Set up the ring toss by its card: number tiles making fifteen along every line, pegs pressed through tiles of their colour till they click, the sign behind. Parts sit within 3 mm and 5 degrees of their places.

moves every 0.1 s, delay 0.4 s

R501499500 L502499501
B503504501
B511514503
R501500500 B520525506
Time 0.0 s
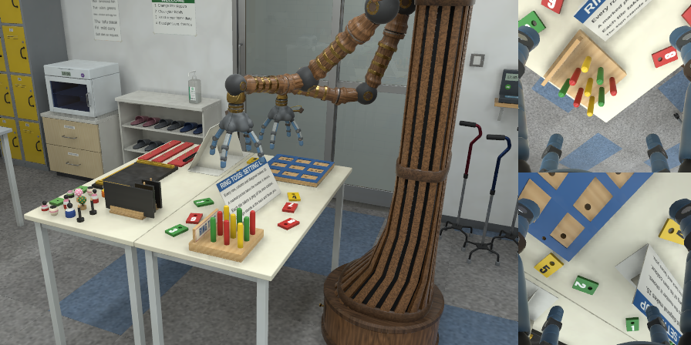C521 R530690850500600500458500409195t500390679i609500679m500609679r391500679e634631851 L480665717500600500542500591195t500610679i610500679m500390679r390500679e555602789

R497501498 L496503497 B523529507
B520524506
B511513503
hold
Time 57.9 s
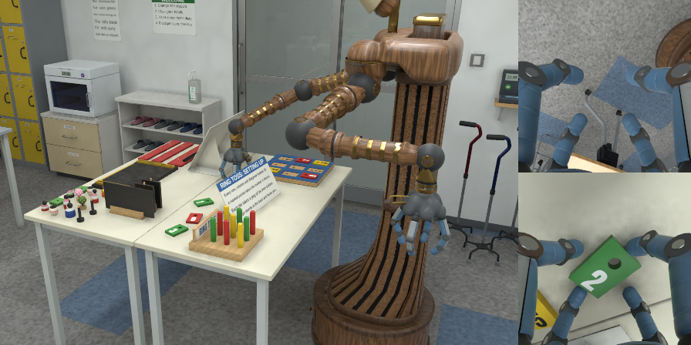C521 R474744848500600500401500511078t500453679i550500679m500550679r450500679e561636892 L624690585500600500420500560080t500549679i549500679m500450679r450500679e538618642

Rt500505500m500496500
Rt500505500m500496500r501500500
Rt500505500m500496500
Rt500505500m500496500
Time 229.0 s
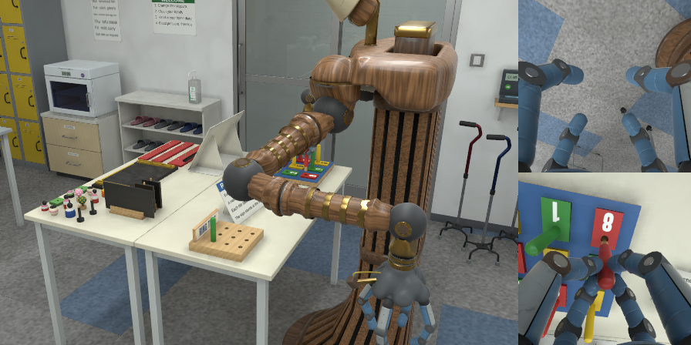C521 R564708854500600500415500447015t500483678i519500679m500518678r484500678e662608836 L579689483500600500420500560080t500549679i549500679m500450679r450500679e492618540

R501506499
hold
hold
hold
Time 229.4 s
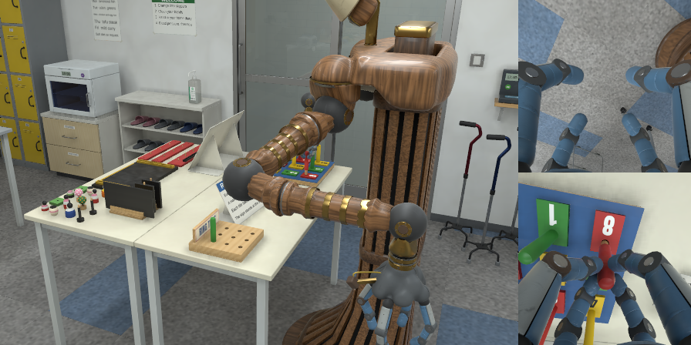C521 R564713855500600499415500448015t500483678i519500679m500518678r484500678e661610836 L579689483500600500420500560080t500549679i549500679m500450679r450500679e492618540

R501504500
R501509500
R500511500
R501513500
R501513500
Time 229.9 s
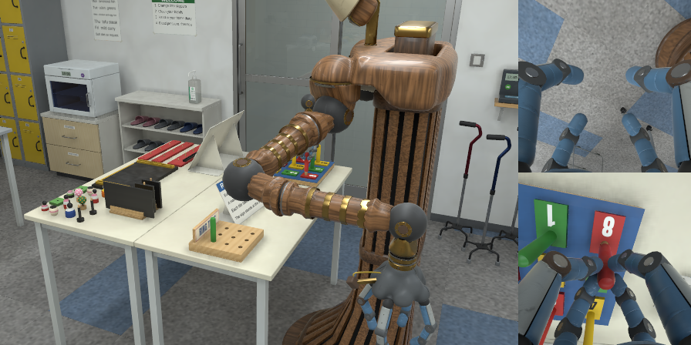C521 R564714854500600499415500448015t500483678i519500679m500518678r484500678e661611836 L579689483500600500420500560080t500549679i549500679m500450679r450500679e492618540

R501514500
R501512500
R501508500m500470480r531500479
hold
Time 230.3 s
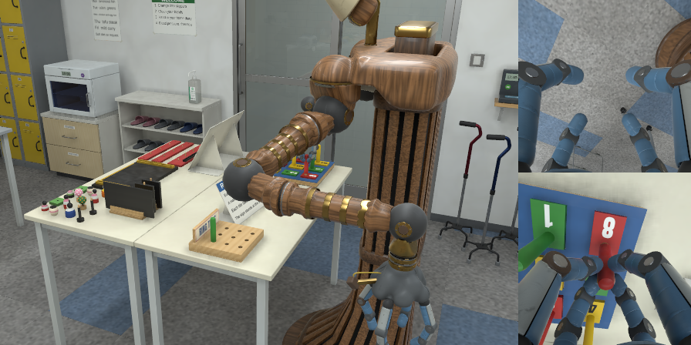C521 R564717854500600499415500447015t500483678i519500679m500518678r484500678e660614836 L579690483500600500420500560080t500549679i549500679m500450679r450500679e492618540

R501509500
hold
hold
R502503500
R502499500
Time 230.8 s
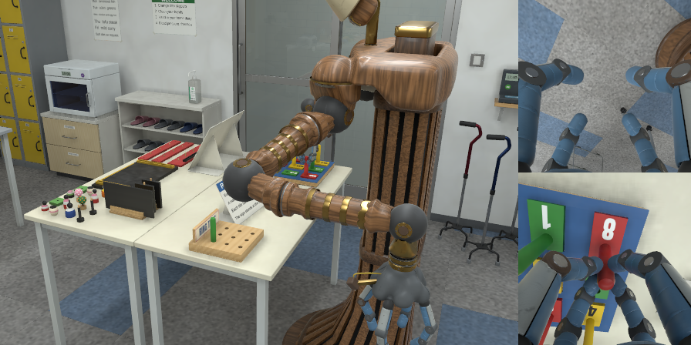C521 R564719854500600499415500447015t500483678i519500678m500518678r484500678e660615836 L579690483500600500420500560080t500549679i549500679m500450679r450500679e492618540

R501498500
hold
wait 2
R501499500t500510494i483500491m500484491r516500491
R501500500t500501500i499500500m500499500r501500500
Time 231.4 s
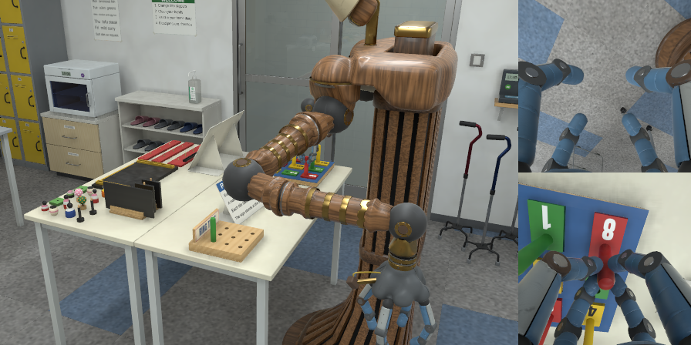C521 R564719854500600499415500447015t500483678i519500678m500518678r484500678e661615836 L579689484500600500420500560080t500549679i549500679m500450679r450500679e492618540

Rt500499500i501500500m500501500r499500500
Rt500499500i501500500m500501500r499500500
Rt500498499i501500499m500501499r499500499
R501499500t500498499i502500499m500502499r498500499
R501492500t500491500i509500499m500509499r489500499
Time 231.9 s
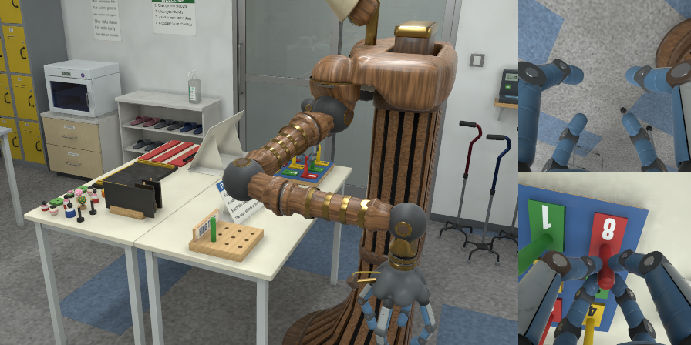C521 R564718854500600499415500448019t500481679i521500679m500520679r482500679e661615836 L579689483500600500420500560080t500549679i549500679m500450679r450500679e492618540

R500484499t500488501i512500500m500513500r485500500e502489501
R498475494i509500501m500510501r488500501e501483502
R493469487r494500501e500480503
R486475476t500498500
R479487464
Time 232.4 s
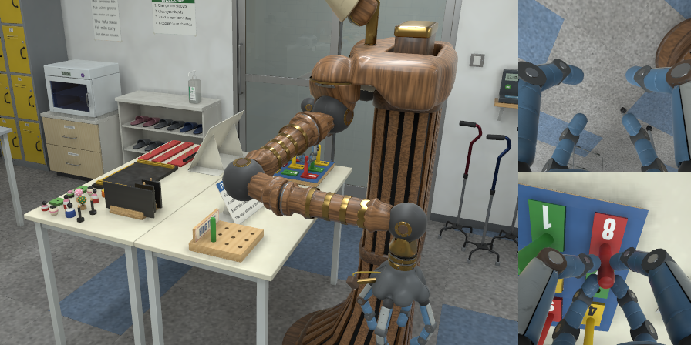C521 R564716854500600499415500447031t500475678i526500678m500525678r476500678e661612836 L579689483500600500420500560080t500549679i549500679m500450679r450500679e492618540

R473495454
R470499449e472509512
R469500447500499500500e465511513
R469500446e461513513
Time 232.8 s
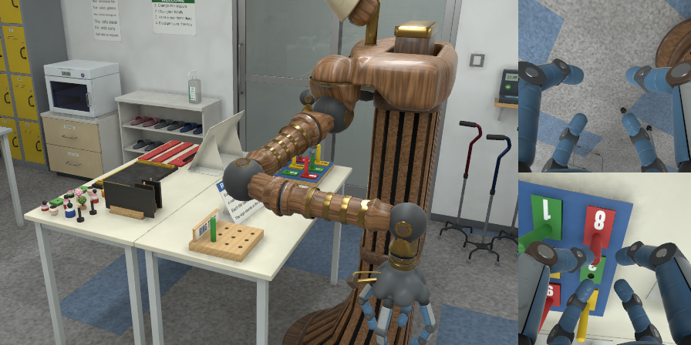C521 R559705846500600500415500448045t500468679i532500679m500533679r467500679e658607838 L579690483500600500420500560080t500549679i549500679m500450679r450500679e492618540

R470500447500500500500e456514512
R470500447e452514511
R470500447e447516508
R469500446e444519505
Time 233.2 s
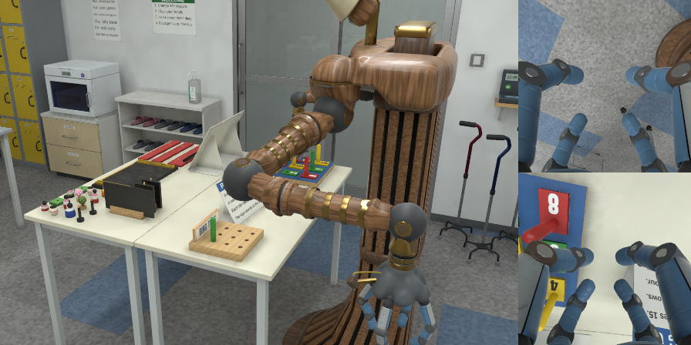C521 R545705824500600500415500447046t500467679i533500679m500533679r467500679e643612844 L579689483500600500420500560080t500549679i549500679m500450679r450500679e492618540

R470500447e441517502
R470500447e439518498
R470499447e437517494
R470499447e436517489
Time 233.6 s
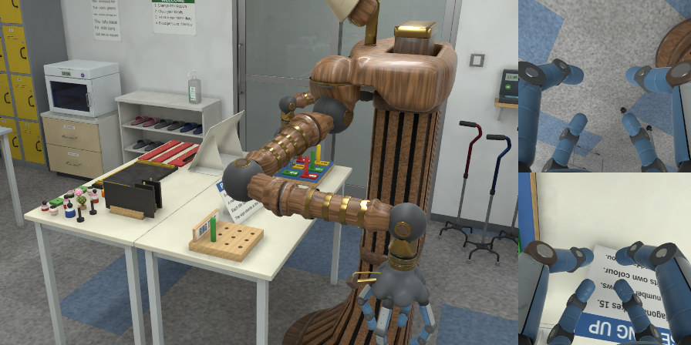C521 R531705800500600500415501447046t500467679i533500679m500533679r467500679e619619848 L579689483500600500420501560080t500549679i549500679m500450679r450500679e492618540

R470500448e436516484
R470500448e436514480
R469500448e437512476
R470500447
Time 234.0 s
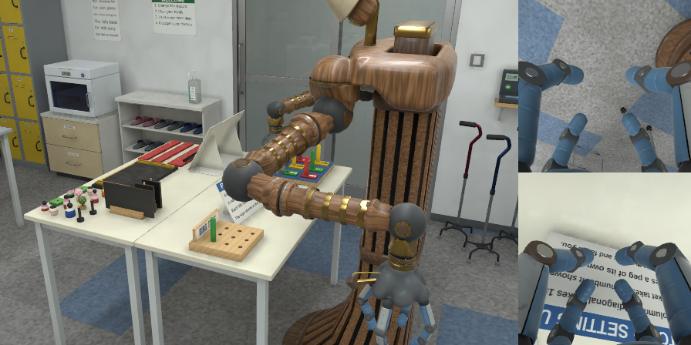C521 R519705780501600500415501447046t500467679i533500679m500533679r467500679e598625846 L579690483500600500420501560080t500549679i549500679m500450679r450500679e492618540

R470499447
R470500447
R470499448e447505462
R471499448e450502460
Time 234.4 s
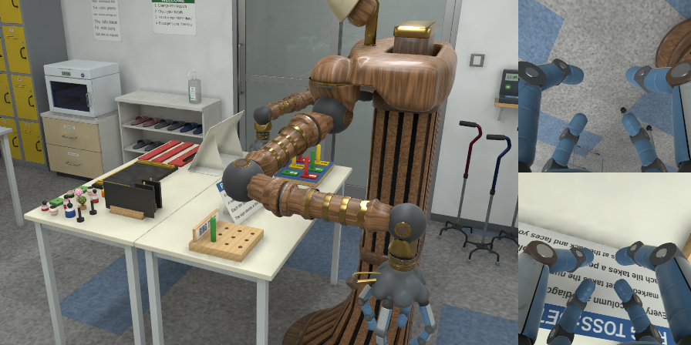C521 R503705754501600500415501447046t500467679i533500679m500533679r467500679e562632834 L579690483500600500420501560080t500549679i549500679m500450679r450500679e492618540

R470499448e454502457
R470500448e457502454
R470500448e460500453
R470499448e463499451
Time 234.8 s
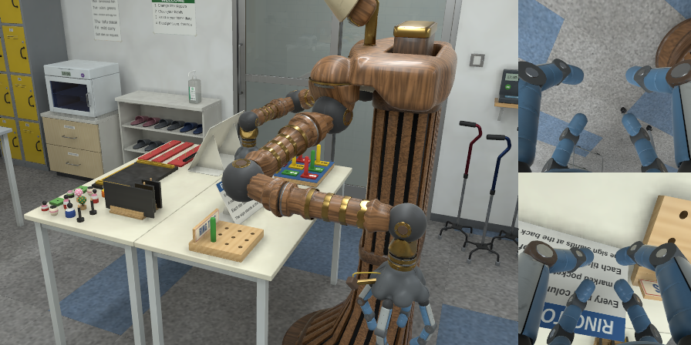C521 R489705730501600501415501447046t500467679i533500679m500533679r467500679e538635817 L579690483500600500420501560080t500549679i549500679m500450679r450500679e493618540

R469498448e467498449
R470499449e470495449
R473499454
R477499461
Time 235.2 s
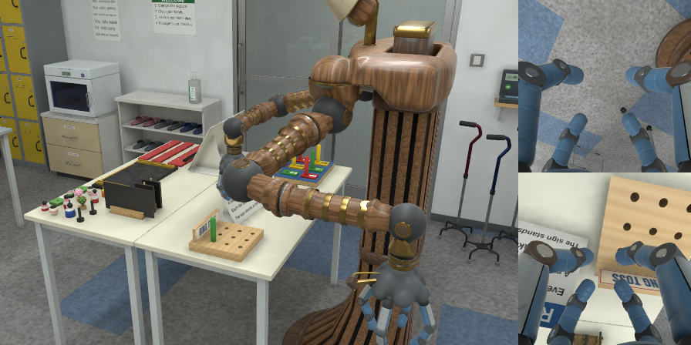C521 R475705706502600500415502447046t500467679i533500679m500533679r467500679e519635796 L579690483500600500420501560080t500549679i549500679m500450679r450500679e493618540

R483498473
R490499485
R496499495
hold
